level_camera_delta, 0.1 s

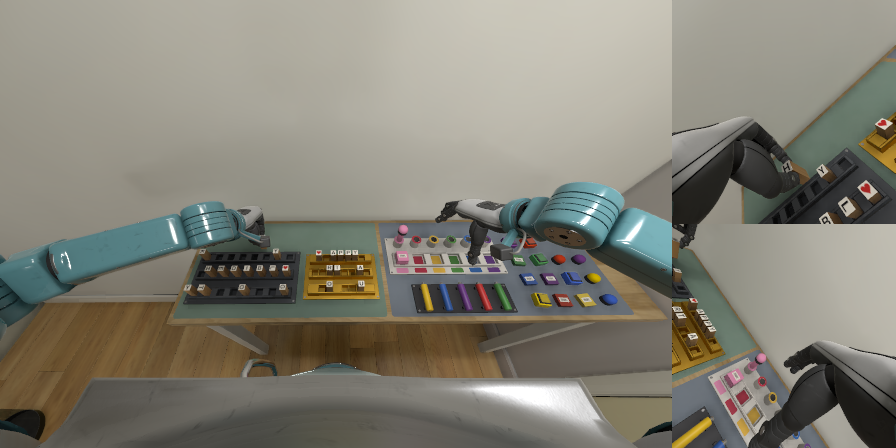R 272 423 283, 1 100 0, -29 0 96, 96, tips 15 -12 123, 21 106 124, 4 106 125. L -201 496 331, 0 100 0, 1 0 -100, 3, tips 15 -33 124, 16 -59 125, 7 -44 66. Base. Head 0 53. Camera 625, 0 80 61, 100 0 0

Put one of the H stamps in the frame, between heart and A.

R500500500 L557500499500500500497t501488496i502512496m500500498
